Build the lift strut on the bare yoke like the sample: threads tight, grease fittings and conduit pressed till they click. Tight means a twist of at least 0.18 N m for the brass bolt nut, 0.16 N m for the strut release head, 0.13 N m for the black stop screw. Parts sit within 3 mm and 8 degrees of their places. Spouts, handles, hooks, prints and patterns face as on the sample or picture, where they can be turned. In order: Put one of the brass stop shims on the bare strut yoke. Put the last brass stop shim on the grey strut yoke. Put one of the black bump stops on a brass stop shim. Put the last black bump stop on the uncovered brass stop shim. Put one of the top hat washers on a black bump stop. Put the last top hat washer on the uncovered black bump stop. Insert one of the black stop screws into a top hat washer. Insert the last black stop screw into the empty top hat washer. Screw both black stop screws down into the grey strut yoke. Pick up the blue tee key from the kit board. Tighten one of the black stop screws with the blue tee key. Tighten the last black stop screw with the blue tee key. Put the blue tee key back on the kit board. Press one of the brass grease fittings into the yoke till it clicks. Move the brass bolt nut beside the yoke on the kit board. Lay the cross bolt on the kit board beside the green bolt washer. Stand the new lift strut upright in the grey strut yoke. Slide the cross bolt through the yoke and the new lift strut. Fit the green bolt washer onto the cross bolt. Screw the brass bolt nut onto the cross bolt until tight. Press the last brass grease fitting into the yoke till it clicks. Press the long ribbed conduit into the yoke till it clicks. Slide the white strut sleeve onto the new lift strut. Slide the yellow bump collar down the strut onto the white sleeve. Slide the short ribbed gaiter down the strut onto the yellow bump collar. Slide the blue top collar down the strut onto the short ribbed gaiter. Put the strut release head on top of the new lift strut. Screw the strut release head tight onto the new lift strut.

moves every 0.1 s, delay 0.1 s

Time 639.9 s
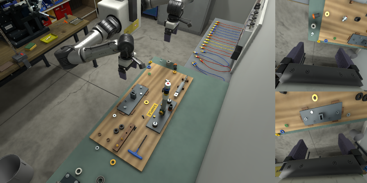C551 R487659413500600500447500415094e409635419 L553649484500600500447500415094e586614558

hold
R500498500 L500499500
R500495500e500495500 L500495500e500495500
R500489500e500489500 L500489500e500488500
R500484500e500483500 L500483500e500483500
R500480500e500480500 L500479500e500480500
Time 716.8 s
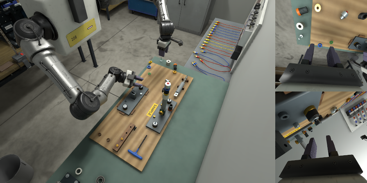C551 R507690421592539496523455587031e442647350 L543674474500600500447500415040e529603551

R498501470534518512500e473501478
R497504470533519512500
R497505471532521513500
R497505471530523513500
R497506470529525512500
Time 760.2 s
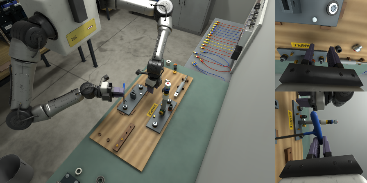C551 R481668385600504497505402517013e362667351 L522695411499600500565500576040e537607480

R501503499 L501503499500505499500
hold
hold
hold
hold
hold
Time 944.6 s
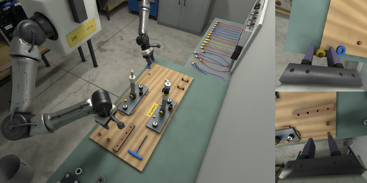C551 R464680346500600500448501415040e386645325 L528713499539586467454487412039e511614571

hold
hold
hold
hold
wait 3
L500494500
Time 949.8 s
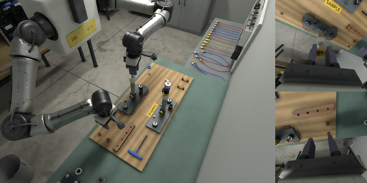C551 R464680346500600500448501415040e386645325 L495652408500600500472500404027e537604478

hold
hold
L500502500e500496499
L500506500e500500500
L500510500e499504499
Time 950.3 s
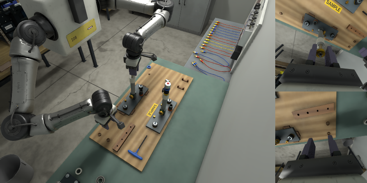C551 R464680346500600500448501415040e386645325 L495653408500600500472500404027e537603478

L500514500e499508500
L500516501
L500515501
L500512500
L500508499
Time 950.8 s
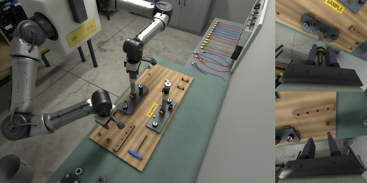C551 R464680346500600500448501415040e386645325 L495661408500600500472500404027e537607478

hold
hold
hold
L500500500500500500500
hold
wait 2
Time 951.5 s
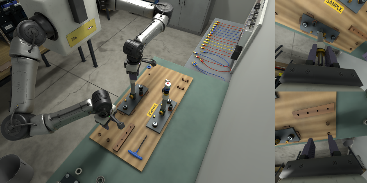C551 R464680346500600500448501415040e386645325 L495662408500600499472499404027e536609478

L500500500500500500510
L500500500500500500508
hold
hold
hold
hold
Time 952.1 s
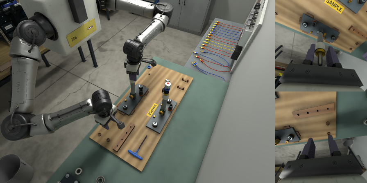C551 R464680346500600500448501415040e386645325 L495662408500600499472499404035e536609478

L500499501
L500496501
L500490501501500500500
L500482500
L501475500500500500503
L504473501500501500500
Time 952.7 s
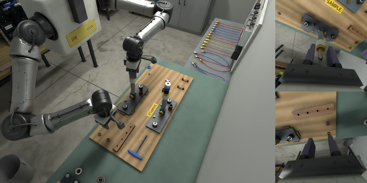C551 R464680346500600500448501415040e386645325 L495656408500600500472500404035e537606478

L511482504500502500500
L524506508500503500500
L534527511500505500500
L537537513500506500500
L537539513500505499500e502516523
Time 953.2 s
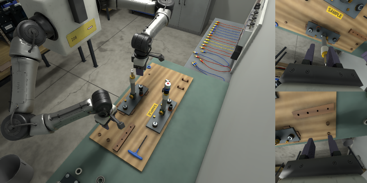C551 R464680346500600501448501415040e386645325 L507657412500600500466500406038e539605485

L537539512500505499500e501513520
L537539511500506500500
L537539512500506500500
L536540512500505500500
L536539512500505500500
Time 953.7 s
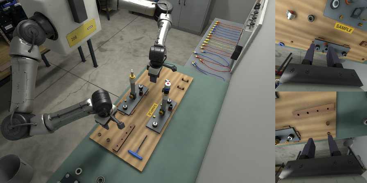C551 R464680346500600500448501415040e385645325 L527679418500600500456500410038e539613496

L535539511500505499500
L532540510500505499500e497513502
L525537508500505500500
L514526504499503500500
L504515501
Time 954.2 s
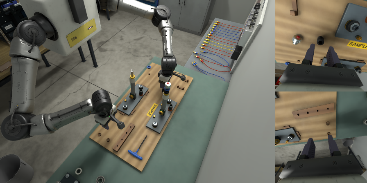C551 R464680346500600500448501415040e386645325 L543700424500600501448500414038e537622499

L501506500500501499500
L500501500
L500500500500500500500
hold
hold
hold
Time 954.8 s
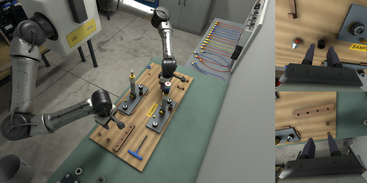C551 R464680346500600500448501415040e386645325 L544702424500600500447500415038e537624499

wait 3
L499504500
L499509501
L499514501
L500515500
L500511500
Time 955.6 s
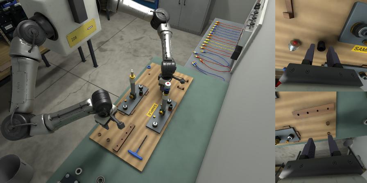C551 R464680346500600500448501415040e386645325 L543707424500600500447500415038e536626498

L500507500
L501504500
L500502500
L500501500
hold
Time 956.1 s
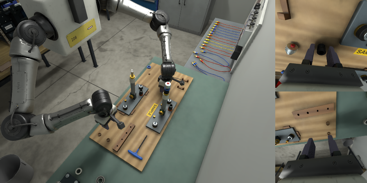C551 R464680346500600500448501415040e386645325 L543710424500600500447500415038e535628497

L500500500500500500475
hold
hold
hold
hold
hold
